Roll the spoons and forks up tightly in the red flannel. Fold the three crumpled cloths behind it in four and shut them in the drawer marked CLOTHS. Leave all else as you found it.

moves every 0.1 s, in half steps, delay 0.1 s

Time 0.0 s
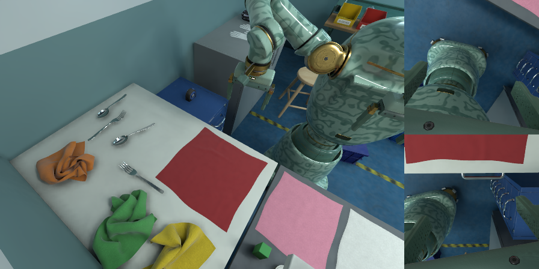C553 R543610367500600499408500538110e553549439 L635606332500600500407500538110e698541299

hold
B501498499
B504492496
R498500501 L498500501 B509484492
L496500501 B513475487
B516468483
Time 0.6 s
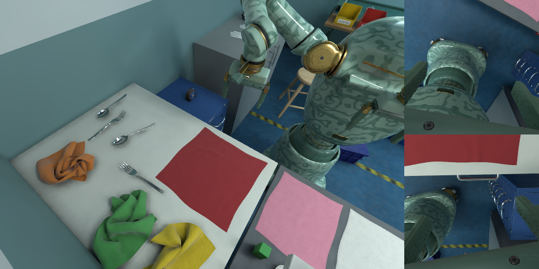C553 R537609369500600499408500540110e549549441 L629605332499600500408499539110e693541298

B519462481
B522457478
B524452476
B525450475
B525449475
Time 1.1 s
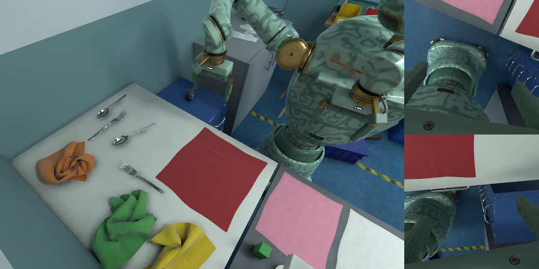C553 R509609379500600499412500547110e529549449 L598606335499600500411500546110e662541296

B525450475
B524452476
B522456478
B519461480
B516468483
